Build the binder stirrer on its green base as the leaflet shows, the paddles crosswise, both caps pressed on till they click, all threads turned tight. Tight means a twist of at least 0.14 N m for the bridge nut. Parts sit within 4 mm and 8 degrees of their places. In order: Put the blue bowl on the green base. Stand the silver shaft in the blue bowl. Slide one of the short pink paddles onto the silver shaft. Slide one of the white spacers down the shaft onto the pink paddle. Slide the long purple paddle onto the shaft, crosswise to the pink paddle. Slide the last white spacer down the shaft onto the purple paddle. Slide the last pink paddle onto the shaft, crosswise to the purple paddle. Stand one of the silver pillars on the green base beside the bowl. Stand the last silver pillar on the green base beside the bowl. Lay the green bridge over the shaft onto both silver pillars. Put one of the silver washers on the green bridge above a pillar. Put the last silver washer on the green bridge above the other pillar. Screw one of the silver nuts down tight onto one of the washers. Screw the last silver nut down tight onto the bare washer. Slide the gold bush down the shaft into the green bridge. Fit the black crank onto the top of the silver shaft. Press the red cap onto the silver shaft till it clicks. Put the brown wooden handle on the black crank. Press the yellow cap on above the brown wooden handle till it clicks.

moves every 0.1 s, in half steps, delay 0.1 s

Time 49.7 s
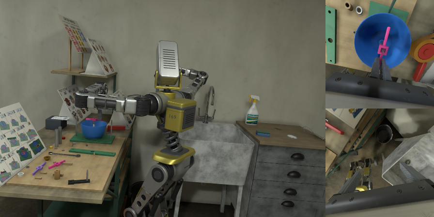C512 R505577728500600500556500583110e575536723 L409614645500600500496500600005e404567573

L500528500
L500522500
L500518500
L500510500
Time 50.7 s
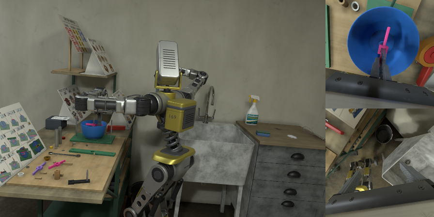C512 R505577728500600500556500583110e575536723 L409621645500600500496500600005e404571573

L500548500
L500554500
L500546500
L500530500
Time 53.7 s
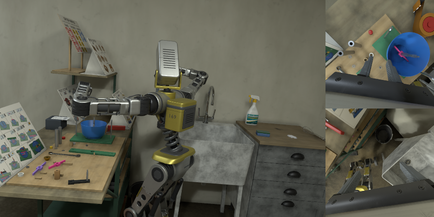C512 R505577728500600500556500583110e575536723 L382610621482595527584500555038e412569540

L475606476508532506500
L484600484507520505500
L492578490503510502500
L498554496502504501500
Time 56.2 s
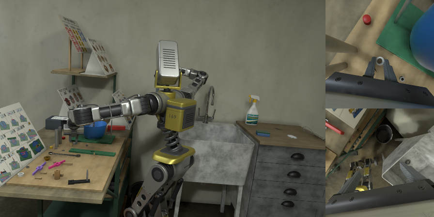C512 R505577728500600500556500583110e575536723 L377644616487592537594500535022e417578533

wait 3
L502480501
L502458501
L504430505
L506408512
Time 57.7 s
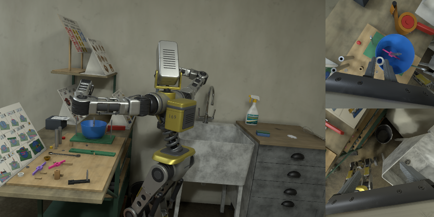C512 R505577728500600500556500583110e575536723 L389602632487592537594500535022e411567543

L512508518
hold
hold
hold
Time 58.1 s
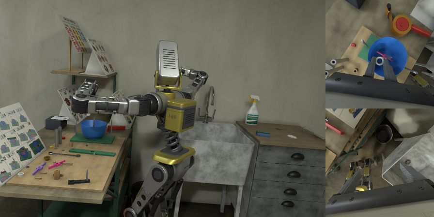C512 R505577728500600500556500583110e575536723 L393602637487592537594500535022e409567547

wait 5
L509502508
L518502517
L526504525
L530504528
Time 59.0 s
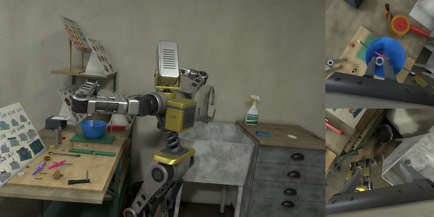C512 R505577728500600500556500583110e575536723 L395602640487592537594500535022e408567548

L525508524
L518510517
L509506508
hold
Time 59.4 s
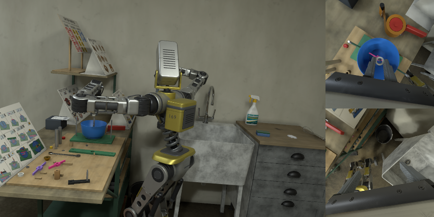C512 R505577728500600500556500583110e575536723 L400604644487592537594500535022e407568553

hold
L500514500
L500526500
L500534500
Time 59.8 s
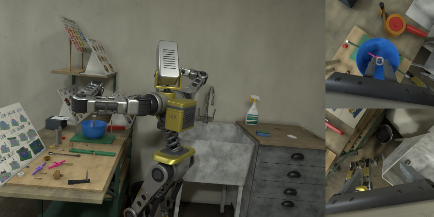C512 R505577728500600500556500583110e575536723 L400606644487592537594500535022e407568553

L500534500
L500536500
L500536500
L500532500
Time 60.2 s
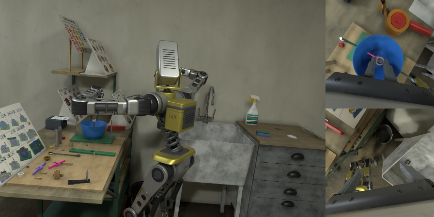C512 R505577728500600500556500583110e575536723 L400614644487592537594500535022e407571552

L500528500499500502500
L500524500
L500520500
hold
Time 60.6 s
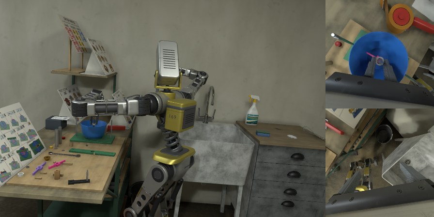C512 R505577728500600500556500583110e575536723 L400619644486592537594500535022e407574552

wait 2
L500500500
L500502500
L500514500
L500528500
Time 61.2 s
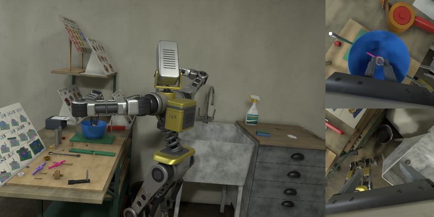C512 R505577728500600500556500583110e575536723 L400620644486592537594500535022e407574552

L500538500e501508498
L500542500
L500534500
L500524500
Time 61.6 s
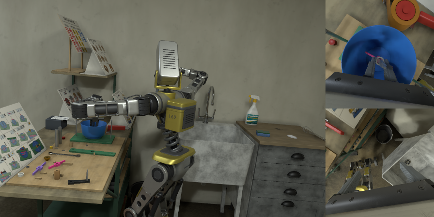C512 R505577728500600500556500583110e575536723 L400628644486592536594501535022e408576552

L500512500
hold
hold
L500502500500500500512
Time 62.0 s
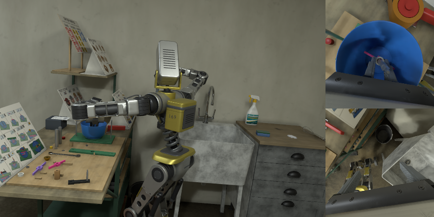C512 R505577728500600500556500583110e575536723 L400631644486592537594501535022e408578552

hold
hold
hold
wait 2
L500480500
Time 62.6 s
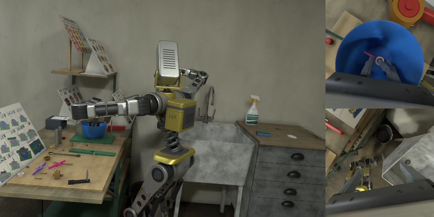C512 R505577728500600500556500583110e575536723 L400631644486592537594500535034e408578552

L500458500
L500436500
L500424500
L500416500
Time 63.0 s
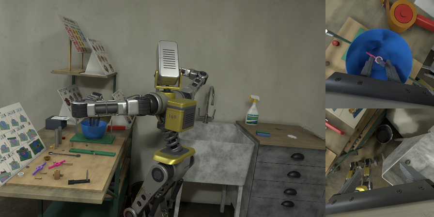C512 R505577728500600500556500583110e575536723 L400621644486592537594501535034e407575552

L499414497498498499500
L495420482497488498500
L489432463497474498500e506466485
L480456440495456497500e512472465
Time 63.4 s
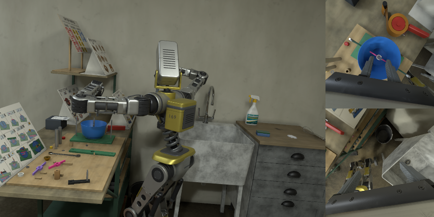C512 R505577728500600500556500583110e575536723 L399603642484592535591500540034e407568553

L475480420493444495497
L472500410493438493500
L472510410493436493500
L475518410493436493500
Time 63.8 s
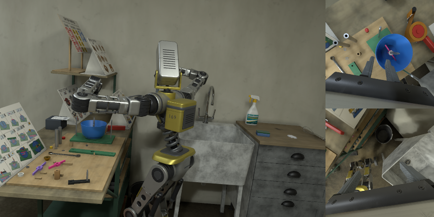C512 R505577728500600500556500583110e575536723 L393599625476594522567499574031e410565544

L475520410493436493500
L476524408496436492500
L477528409497436491497
L477530409498436489500
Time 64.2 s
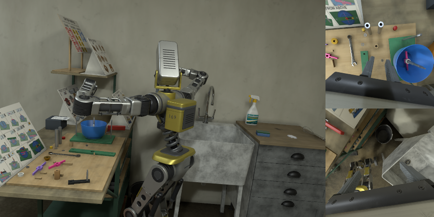C512 R505577728500600500556500583110e575536723 L388604605475597507525500597031e416566534

L476530411500436490500
L478534412498436492500
L480534413500436493500
L480536413501436491500
